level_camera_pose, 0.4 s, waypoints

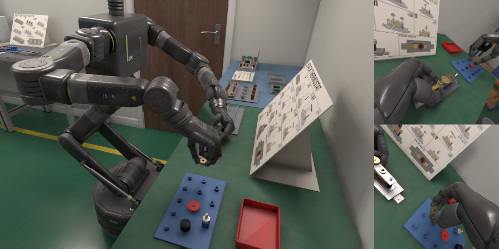R 49 406 515, 1 100 -2, 100 -1 -5, 12, tips 16 32 125, 24 60 125, 6 59 126, -10 41 60, -22 41 54. L 98 457 699, -55 47 -69, -78 0 62, 5, tips 15 -32 124, 16 -61 125, 7 -44 65, -10 -42 57, -21 -41 52. Base. Camera 491, 1 50 87, 100 -1 0
R512602379501600498600499495012t500500500i500500500m500500500r500500500l500500500 L524614425445547431422500562005t500500500i500500500m500500500r500500500l500500500 B500500500

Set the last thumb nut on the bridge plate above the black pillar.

R518597405504600496598497520000t500507498i500498500m500495498l501500500 L525614425445547431422500562000t501491498i501505498
